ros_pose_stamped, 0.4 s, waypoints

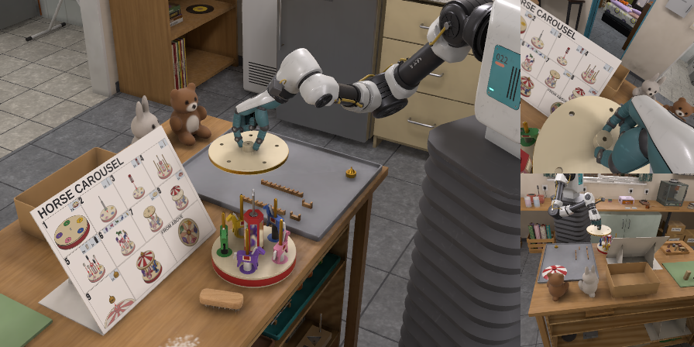R 428 -409 1048, 16 12 -98, 63 -78 1, 12, tips 15 28 124, 16 65 125, 7 45 63, -10 43 56, -22 42 51. Base. Camera 1068 848 1860, -40 -74 -54, -88 47 0
pose: {position: {x: 0.4280, y: -0.4087, z: 1.0479}, orientation: {x: -0.938, y: -0.331, z: -0.098, w: 0.032}}
gripper: {position: 0.0118}
thumb: {thumb_x: 0.0151, thumb_y: 0.0284, thumb_z: 0.1240}
index: {index_x: 0.0158, index_y: 0.0652, index_z: 0.1254}
middle: {middle_x: 0.0068, middle_y: 0.0453, middle_z: 0.0628}
ring: {ring_x: -0.0097, ring_y: 0.0433, ring_z: 0.0555}
little: {little_x: -0.0221, little_y: 0.0421, little_z: 0.0507}
base: {forward: 0.0000, left: 0.0000, turn_left: 0.000}

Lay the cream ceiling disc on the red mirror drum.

pose: {position: {x: 0.4564, y: -0.3154, z: 1.0733}, orientation: {x: -0.876, y: -0.471, z: -0.095, w: 0.049}}
gripper: {position: 0.0000}
thumb: {thumb_x: 0.0173, thumb_y: 0.0497, thumb_z: 0.1167}
index: {index_x: 0.0190, index_y: 0.0430, index_z: 0.1173}
middle: {middle_x: 0.0068, middle_y: 0.0453, middle_z: 0.0627}
ring: {ring_x: -0.0098, ring_y: 0.0436, ring_z: 0.0554}
little: {little_x: -0.0218, little_y: 0.0421, little_z: 0.0507}
base: {forward: -0.0001, left: -0.0001, turn_left: 0.000}
